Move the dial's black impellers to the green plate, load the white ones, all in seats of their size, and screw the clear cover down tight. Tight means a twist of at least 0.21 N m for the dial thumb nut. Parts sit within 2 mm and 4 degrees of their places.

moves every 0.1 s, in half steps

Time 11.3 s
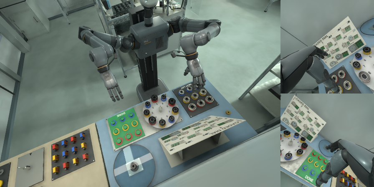C557 R443659363499600500539500408096t517487622i529606624m506607625r482607621e387627461 L551667374500600500462500592096t517513622i529394623m506393625r482393621e599644462

hold
R500496500 L500498500
R500490500e500490500 L500490500e500490500
R500480500e500476500 L500478500e500478500
R499468502e500466500 L499468502e500468500
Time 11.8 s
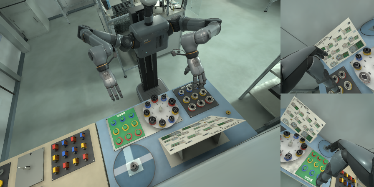C557 R442656363499600500539500408096t517487622i529606624m506607625r482607621e387625461 L552663374500600500462500592096t517513622i529394623m506393625r482393621e598642462

R501460503e500462500 L499462502e500462500
R500452500e501460498 L500452500e498456499
R500448500e499462497 L500448500e498454499
R500454500e498460499 L500454500e500456500
R500456500e500456500 L500456500e500456500
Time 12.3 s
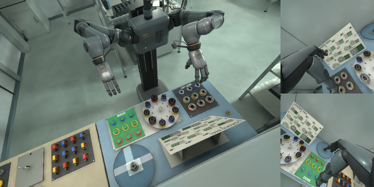C557 R442643363499600500539500408096t517487622i529606624m506607625r482607621e387614460 L551650374500600500462500592096t517513622i529394623m506393625r482393621e598630462

R500458500e502456501 L500456500e500458500
R500460500e500460500 L501460503e500460500
R500460500e500460500 L501460503e502460501
R500458500e500458500 L500458500e500458500
R500456500e500458500 L500456500e498458499
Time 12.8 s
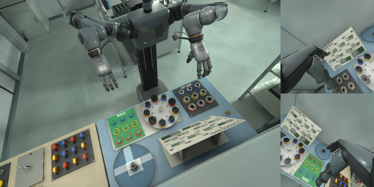C557 R442631363499600500539500408096t517487622i529606624m506607625r482607621e387602460 L551639374500600500462500592096t517513622i529394623m506393625r482393621e598618462

R499460502e500460500 L500460500e500460500
R499462502e500460500 L500460500e500460500
R502462501e500458500 L500462500e500460500
R502458501e500458500 L500458500e500458500
R500458500e500458500 L500460500e500458500
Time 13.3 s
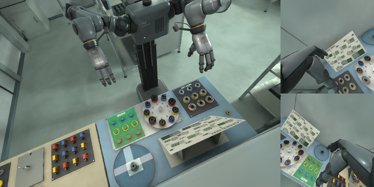C557 R443620363499600500539500408096t517487622i529606624m506607625r482607621e387591460 L551627374500600500462500592096t517513622i529394623m506393625r482393621e598607462

R500458500e500458500 L500458500e500458500
R500458500e500458500 L500458500e500458500
R500458500e500458500 L499458502e500458500
R500458500e500458500 L499460502e500460500
R500460500e499458502 L502462501e502460501
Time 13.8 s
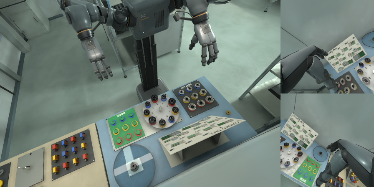C557 R443609363499600500539500408096t517487622i529606624m506607625r482607621e387579460 L551616374500600500462500592096t517513622i529394623m506393625r482393621e598595462

R500468500e501456503 L500466500e502462501
R499478502e500464504 L500476500e502470501
R499488502e499480502 L500488500e499484502
R500494500
hold
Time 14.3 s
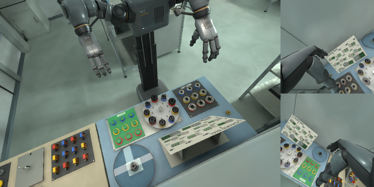C557 R442605363499600500539500408096t517487622i529606623m506607625r482607621e387572461 L551612374500600500462500592096t517513622i529394623m506393625r482393621e599589462

hold
hold
hold
B503500499
B511500495
B524500490
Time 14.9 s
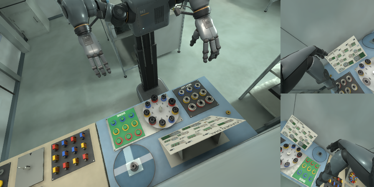C557 R442604362499600499539500408096t517487622i529606623m506607625r482607621e387572459 L551611373500600499462501593096t517513622i529394623m506393625r482393621e599589460

B536499484
B546499480
B552499478
B556499478
B555499477
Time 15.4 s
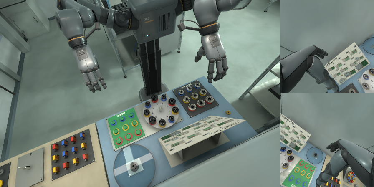C557 R441605341499600500532500405096t517487622i529606623m506607625r482607621e393572444 L550612343500600500469500595096t517513622i529394623m506393625r482393621e604589428

B551499478
L496496507 B543499481
L498496508 B534499486
B522500492
B509500498
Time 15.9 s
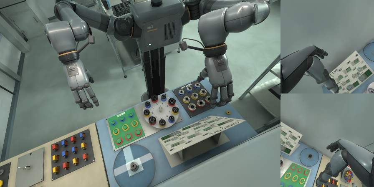C557 R437605324499600500526500403096t517487622i529606623m506607625r482607621e396572430 L547612319500600500475500597096t517513622i529394623m506393625r482393621e606589401

R501494513
hold
hold
hold
hold
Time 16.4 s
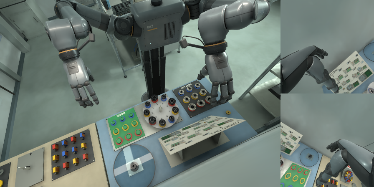C557 R437604326499600499526500403096t517487622i529606623m506607625r482607621e396572430 L547611321500600499475500597096t517513622i529394623m506393625r482393621e606589401

hold
hold
hold
hold
E499502
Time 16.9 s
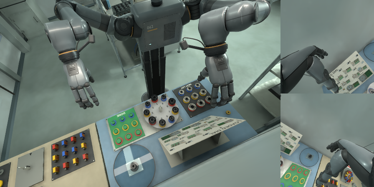C557 R437604325499600500526500403096t517487622i529606623m506607625r482607621e396572430 L547612321500600500475500597096t517513622i529394623m506393625r482393621e606589401

E488518
E470545
E454569
E449577
E459562
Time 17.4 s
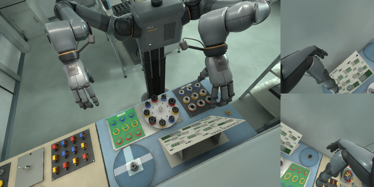C557 R437605325499600500526500403096t517487622i529606623m506607625r482607621e396572430 L547612320500600500475500597096t517513622i529394623m506393625r482393621e606589401

hold
hold
hold
hold
hold
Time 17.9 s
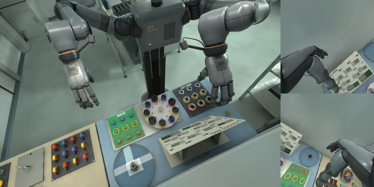C557 R437605325499600500526500403096t517487622i529606623m506607625r482607621e396572430 L547612320500600500475500597096t517513622i529394623m506393625r482393621e606589401

hold
hold
hold
Rr501492501
Rr503463497
Rr505438472
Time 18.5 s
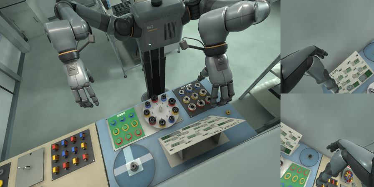C557 R437604325499600500526500403096t517487622i529606623m506607625r483593622e396572430 L547612320500600500475500597096t517513622i529394623m506393625r482393621e606589401

Rr504447451
Rr502473455
Rr500494476
hold
Rr500500495
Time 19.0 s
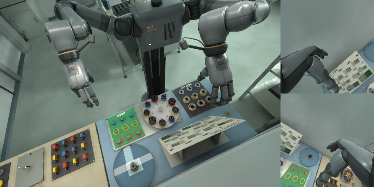C557 R437604325499600500526500403096t517487622i529606623m506607625r487540571e396572430 L547612320500600500475500597096t517513622i529394623m506393625r482393621e606589401

Rr500501496
Lr501508501
Lr503537497
Rr500500499 Lr505562472
Lr504555453
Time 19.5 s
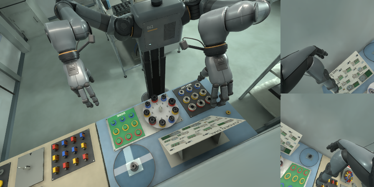C557 R437604325499600500526500403096t517487622i529606623m506607625r487541567e396572430 L547612320500600500475500597096t517513622i529394623m506393625r486433616e606589401

Lr501527452
hold
hold
Lr500500497
R500502500
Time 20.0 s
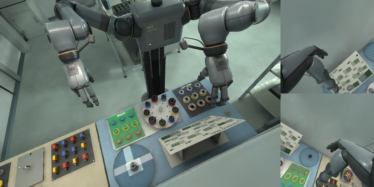C557 R437604325499600500526500403096t517487622i529606623m506607625r487541567e396572430 L547612320500600500475500597096t517513622i529394623m506393625r487460568e606589401

R502508498502500502500 Lr500500499
R504520494504498504500
R508532488504496506500
R510546484506496508500
R514562482508496510500
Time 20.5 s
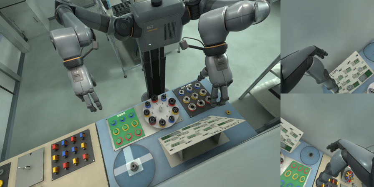C557 R439611323495600504528505404096t517487622i529606623m506607625r487541567e395574424 L547612320500600500475500597096t517513622i529394623m506393625r487460567e606589401

R518574480508494512500
R524584480508494514500
R528592482508492514500
R534600483508492514500
R540608489506492512500
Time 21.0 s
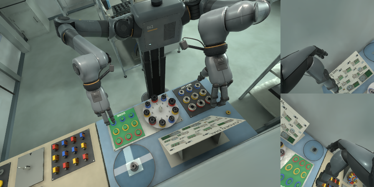C557 R445635317482598511532517407096t517487622i529606623m506607625r487541567e393588408 L547612320500600500475500597096t517513622i529394623m506393625r487460567e606589401

R546612495504492510500e501586444
R552610501502492508500e505594450
R556608507500494506500e507606458
R560604515e513612470
R564598521496500500500e520618482
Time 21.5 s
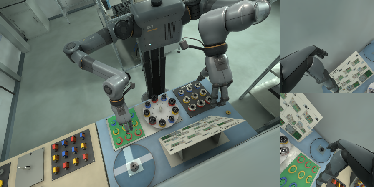C557 R459665317475596512536521409096t517487622i529606623m506607625r487541567e395615395 L547612320500600500475500597096t517513622i529394623m506393625r487460567e606589401

R566590527492502496500e524618496
R565578533492506494500e528618510
R561566537492508492500e534616521
R557554537492512490500e539608531
R553544537492516488500e543600539
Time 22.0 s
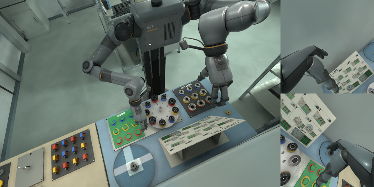C557 R477686326482598507531513406096t517487622i529606623m506607625r487541567e404647398 L547612320500600500475500597096t517513622i529394623m506393625r487460567e606589401

R545536537492518488500e543590545
R537526535492520488500e543580549
R529518532492522490500e545568549
R522512528494522490500e543558547
R518508526496520490500e539546543
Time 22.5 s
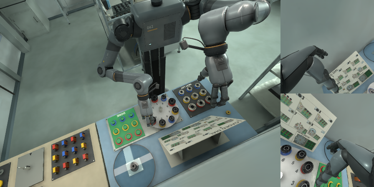C557 R487692335494600502513503401096t517487622i529606623m506607625r487541567e416668411 L547612320500600500475500597096t517513622i529394623m506393625r487460567e606589401

R512506522496518492500e535538539
R506504518498514496500e531528533 L500500500
R504502514498512496500e524520526
R502500508498508496500e516512516
R502500504500504498500
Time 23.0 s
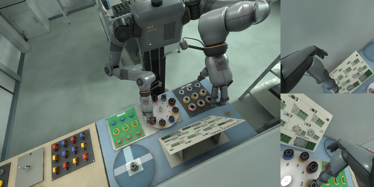C557 R489693339500600500500500400096t517487622i529606623m506607625r487541567e423675420 L547612320500600500475500597096t517513622i529394623m506393625r487460567e606589401

R500500502
hold
hold
R502512500t500501500i500499500m500499500 L510500508
R504528498500502502500t500506502i499494501m500493500 L520500518
R506552498500504502500t500512502i499489501m500488500 L539498531
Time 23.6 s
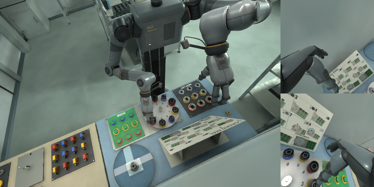C557 R489696339500600500499500400096t517488622i529603624m506605625r487541567e424675421 L549612322500600500475500597096t517513622i529394623m506393625r487460567e608589403

R506570498498506500500t500514502i499486501m500488500 L555498543
R504580500498508502500t500511500i499488500m500488500 L567500553
R504578502500508502500t500509499i500496500m500494500 L575500561
R502560500500506500500t500501499i500496500m500495500 L577498563
R500536500t500501500i500499500m500499500 L577498563
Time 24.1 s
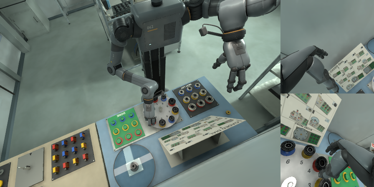C557 R490716338499600500492500400067t517505624i527589625m506590625r487541567e427677425 L567612336500600499475501597096t517513622i529394623m506393625r487460567e624591419

R500518502t500506500i500496500m500496500 L577500561
Rt500503500i500498500m500498500 L577500561
Rt500505500i500497500m500497500 L579498563
Rt500499500i500500499m500499500 L577498561
Ri500501500 L567500553
